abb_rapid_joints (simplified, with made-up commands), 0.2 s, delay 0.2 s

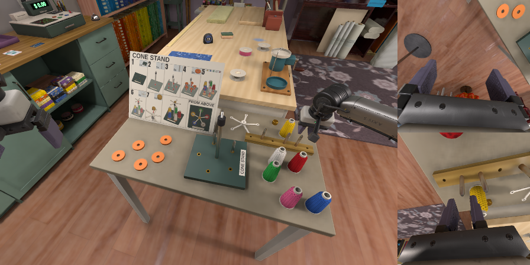R joints 102 72 -111 82 -94 73 48, 536 -578 117, 16 -12 -98, 59 80 0, 25. L joints 118 38 -102 87 112 -97 48, 556 217 337, 0 0 -100, 0 -100 0, 94. Torso joints 576. Base. Head -20 47. Camera 235 -27 605, 64 -23 -73, -34 -94 0
T_ROB_R: MoveAbsJ [101.9,71.5,-110.7,82.3,-93.9,73.3,48.1], v10, fine, tool0;
T_ROB_R: g_MoveTo 24.7;
T_ROB_L: MoveAbsJ [118.3,37.5,-101.8,86.9,111.9,-97.1,48.4], v10, fine, tool0;
T_ROB_L: g_MoveTo 94.0;
Set_torso [575.9];
Set_base [0.0,0.0,0.0];
Set_head [-20.1,46.9];

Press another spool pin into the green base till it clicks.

T_ROB_R: MoveAbsJ [100.8,71.4,-110.9,82.0,-94.2,71.8,48.2], v40, fine, tool0;
Set_base [-0.1,0.1,0.0];
Set_head [-19.9,47.0];
